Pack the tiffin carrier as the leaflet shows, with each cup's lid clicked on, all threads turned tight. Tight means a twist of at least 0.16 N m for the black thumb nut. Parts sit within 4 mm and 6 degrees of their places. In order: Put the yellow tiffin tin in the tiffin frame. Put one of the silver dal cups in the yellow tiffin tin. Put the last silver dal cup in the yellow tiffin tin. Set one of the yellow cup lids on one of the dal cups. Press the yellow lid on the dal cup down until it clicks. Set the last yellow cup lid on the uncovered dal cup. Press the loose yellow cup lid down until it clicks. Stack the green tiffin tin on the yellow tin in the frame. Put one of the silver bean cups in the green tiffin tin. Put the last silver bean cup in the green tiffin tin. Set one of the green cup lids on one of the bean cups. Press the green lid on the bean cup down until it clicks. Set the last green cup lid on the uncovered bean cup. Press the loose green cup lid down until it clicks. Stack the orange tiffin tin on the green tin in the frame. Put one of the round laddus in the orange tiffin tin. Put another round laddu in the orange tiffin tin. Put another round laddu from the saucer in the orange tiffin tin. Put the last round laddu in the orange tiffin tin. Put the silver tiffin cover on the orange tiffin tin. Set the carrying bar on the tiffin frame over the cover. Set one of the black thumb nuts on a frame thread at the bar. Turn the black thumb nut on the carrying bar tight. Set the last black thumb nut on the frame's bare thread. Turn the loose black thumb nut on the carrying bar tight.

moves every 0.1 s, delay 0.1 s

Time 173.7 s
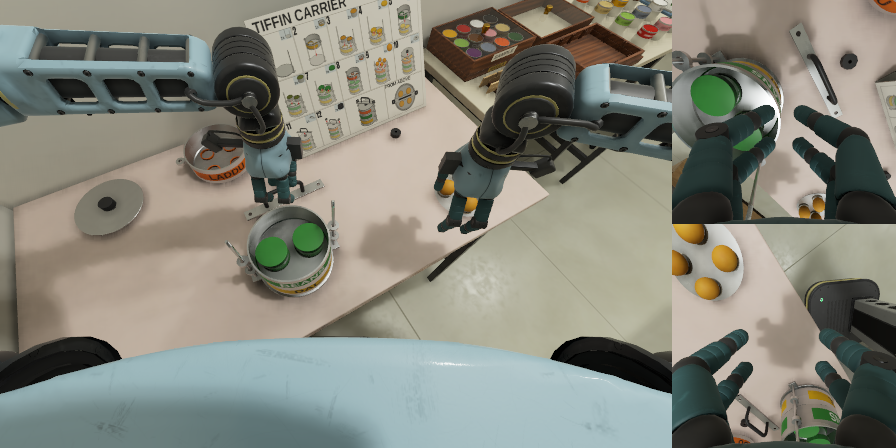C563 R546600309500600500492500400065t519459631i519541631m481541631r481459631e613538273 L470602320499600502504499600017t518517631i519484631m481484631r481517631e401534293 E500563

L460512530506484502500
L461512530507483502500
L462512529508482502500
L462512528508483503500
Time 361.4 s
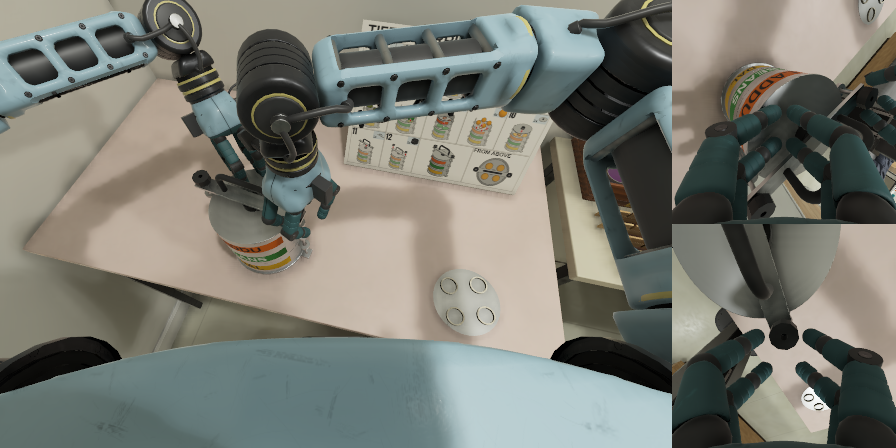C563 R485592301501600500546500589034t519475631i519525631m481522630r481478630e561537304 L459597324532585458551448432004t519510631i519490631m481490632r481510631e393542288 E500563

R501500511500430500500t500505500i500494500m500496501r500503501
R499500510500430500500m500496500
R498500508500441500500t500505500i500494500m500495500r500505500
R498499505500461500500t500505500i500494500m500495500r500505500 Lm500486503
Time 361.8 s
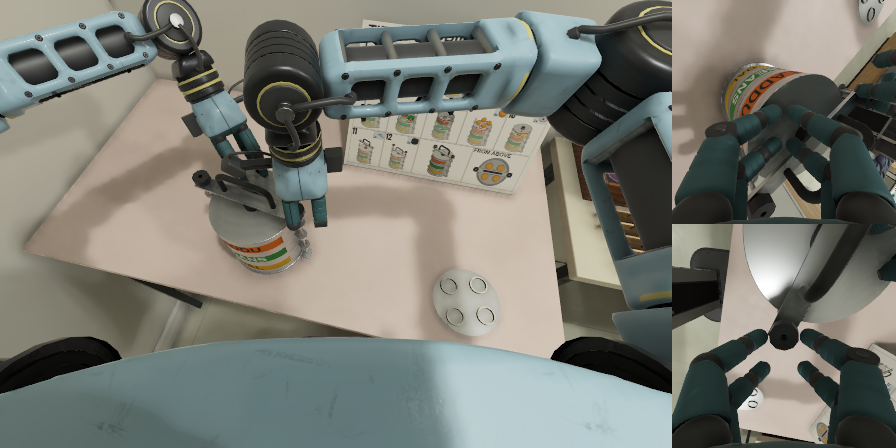C563 R485592304500600500470500596026t519479631i519521631m481520631r481479631e561539304 L459597324531585458551448432004t519510631i519490631m481490632r481510631e393542288 E500563

R500499500500492500500t500501500i500498499m500499500r500501500
R502500496500526500500t500504499i500490497m500493498r500507498
R504500492500551500500t500509496i500483493m500487494r500514494
R503500489500564500500t500512495i500479491m500482492r500518492
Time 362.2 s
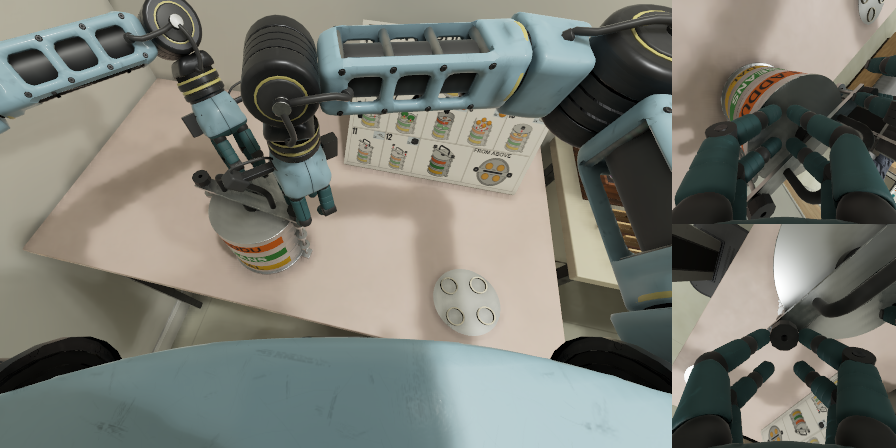C563 R485592305500600500465500594023t519481631i519520631m481515630r481484630e561539304 L459597323532585458551448432004t519510631i519490631m481490631r481510631e393542288 E500563

R501499488500568500500i500480492m500487494r500513494
R499499488500570500500t500513496i500479492m500492497r500508497
R497499488500571500500
R493499490501571501500
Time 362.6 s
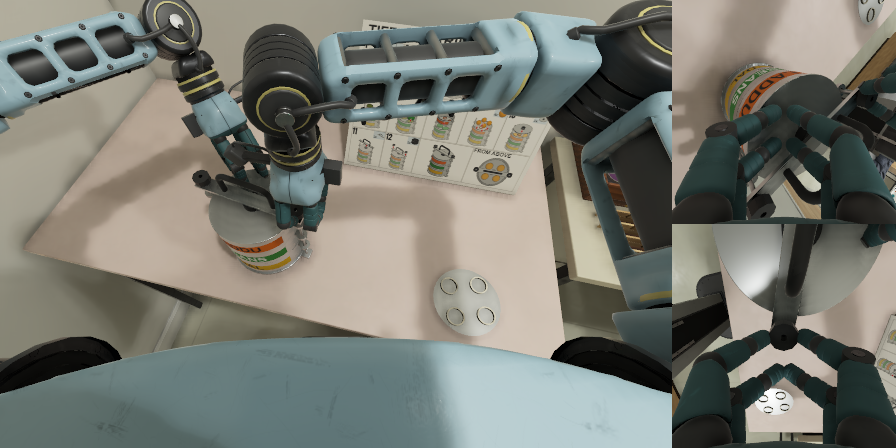C563 R485592301501600500539500592021t518481630i519518631m481506627r481494627e561538304 L459597323532585458551448432004t519510631i519490631m481490631r481510631e392543288 E500563

R490499492501571500500e490490499
R490500494500571500500 Li500496501
R491500497500559500500
R493500500500538501500
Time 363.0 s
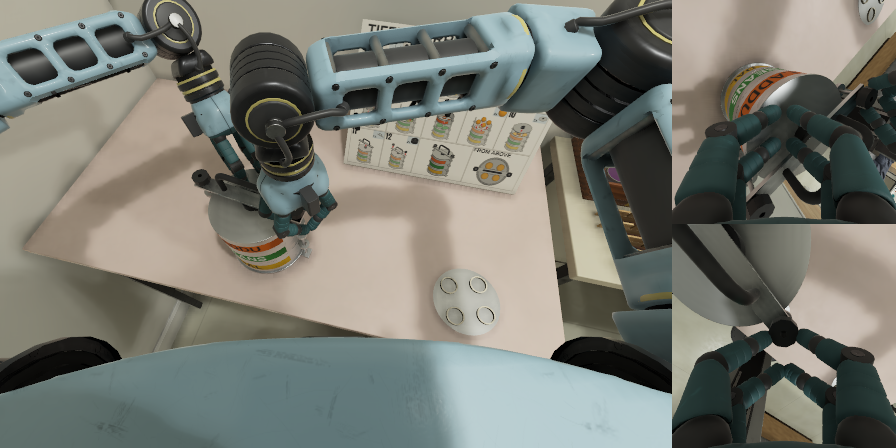C563 R483592298501600500593499538019t517483630i519518631m481506627r481494627e558534305 L459596324532585459551448432005t519510631i519489631m481489631r481510631e392542289 E500563

hold
Rt502507497i499483493m500495498r500504498 Li500498501m500489503
Rt502506498i499485494m500497499r500503499
Rt502505499i499487495m500499500r500501500 Lm500489503
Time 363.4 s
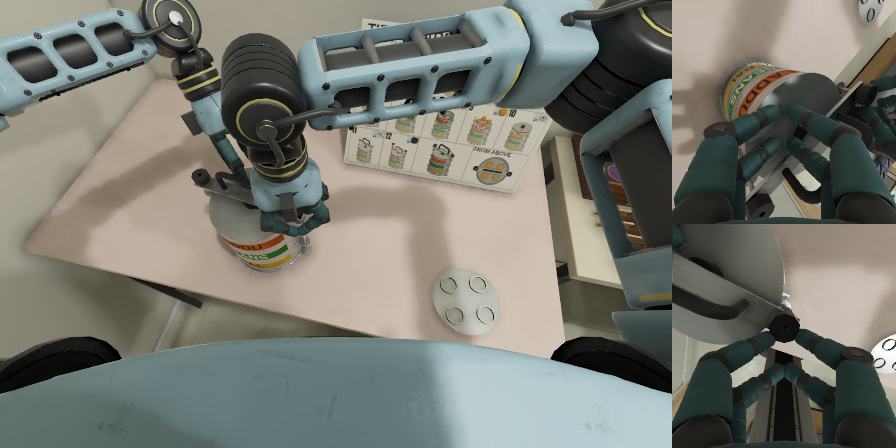C563 R482592298500600500599500515017t517485630i519517631m481506627r481494627e557534305 L459596324531585459551448432005t519510631i519489631m481489631r481510631e393542289 E500563

Rt502504499i498487496r500501500 Li500498501
Rt501505498i498487495 Lm500490504
Rt501504498i498488496m500501500r500500499 Li500498501
Ri498489496r500499500
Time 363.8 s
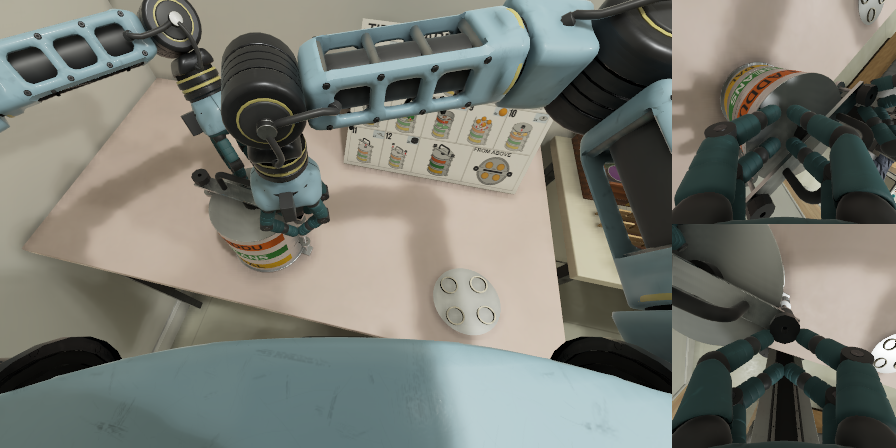C563 R481592298500600500599500515019t518484630i519518631m481507628r481493628e557534304 L459596324532585459551448432004t519510631i519489631m481489631r481510631e393542289 E500563

Rt500503499i499492497
Rt500501500i500498499m500499500r500501500
Rt500499500i500501500m500501500r500499500
Rt500497500i500503500m500503500r500497500
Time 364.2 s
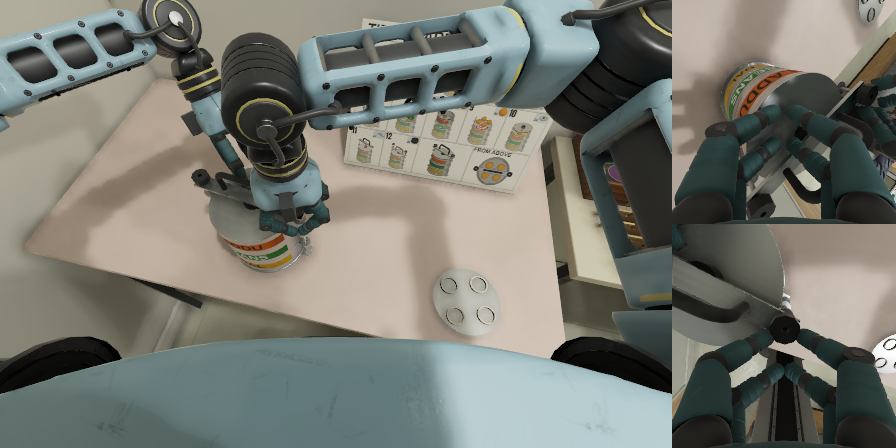C563 R481592298500600500599500514021t518483630i519520631m481508628r481492628e557534304 L459596324531585459551448432004t519510631i519490631m481490631r481510631e393542288 E500563

Rt500495500i500504500m500507501r500493501
Rt500490500i500508499m500514502r500486502 Lm500490504
R500499499500500500500t500494501m500514503r500486503
Ri500503500m500511502r500489502
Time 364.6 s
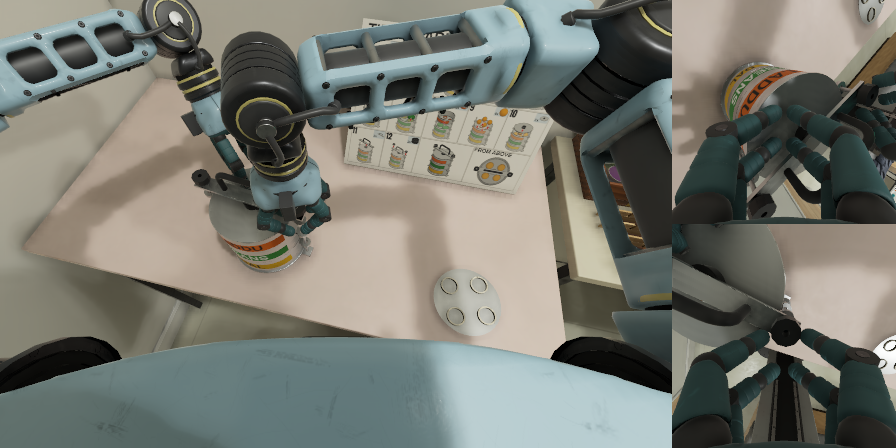C563 R481592298500600500599500515030t518477630i519524631m481514629r481486629e557534304 L459596324531585458551448432003t519510631i519490631m481490631r481510631e393542288 E500563

R501498499t500501500i500498500m500505501r500495501 Lm500489503
R501491499500497500500r500498501
R501485500500489500500
R502484503500470500500 Li500497500m500488503
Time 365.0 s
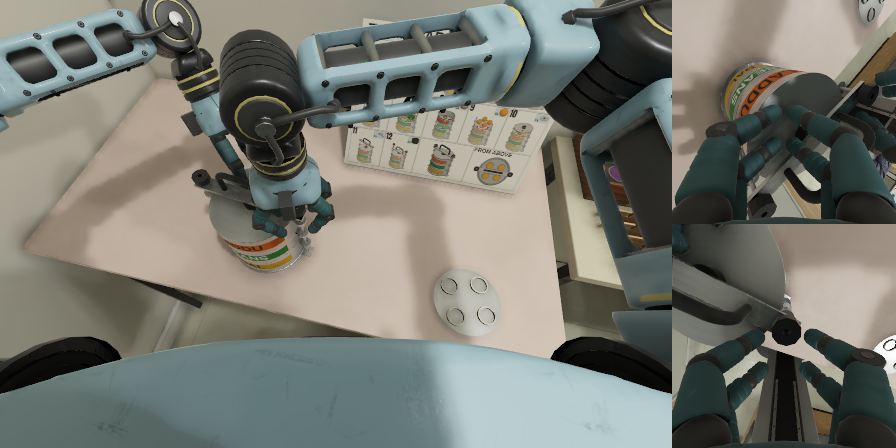C563 R481590298500600500599500516034t518475631i519526631m481524631r481476631e557533304 L459596323532585458551448432003t519510631i519490631m481490631r481510631e393542288 E500563

R503488506500450500500
R504493509500436500500
R505497510500430500500 Li500497501
R505499510500428500500
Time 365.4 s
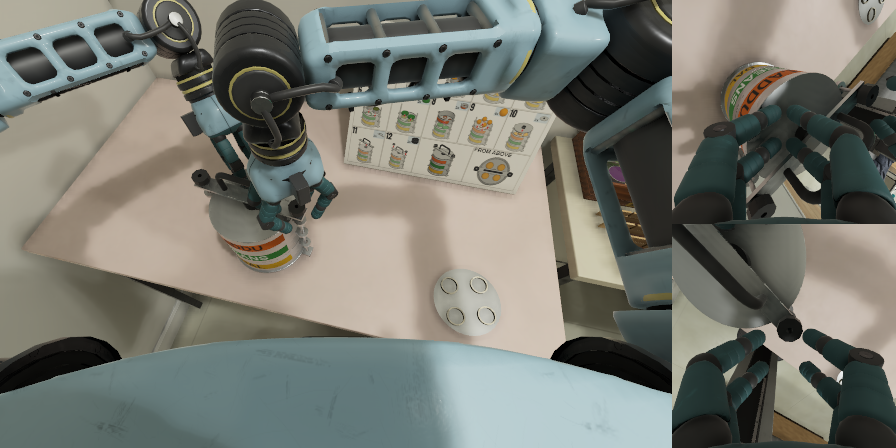C563 R482586300500600500576500564034t518475631i519525631m481524631r481476631e558534304 L459596323532585458551448432004t519510631i519490630m481490631r481510631e393542288 E500563

R505499510500428500500
R505500510500428500500
R505500510500428500500
R505502510500428500500
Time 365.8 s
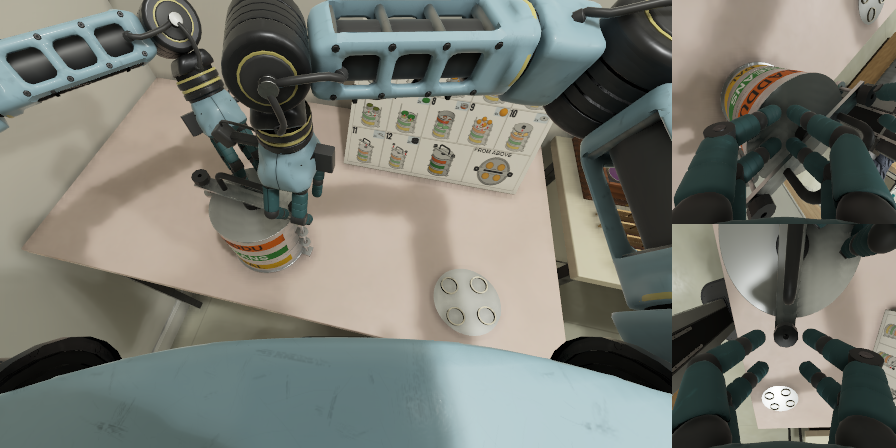C563 R484586304500600500506500600034t518475631i519525631m481524631r481476631e560537304 L459596323532585458551448432004t519510631i519490631m481490631r481510631e393542288 E500563

R504506509500432500500 Li500498502m500489504
R503513506500449500500
R502517503500468500500
R501514501
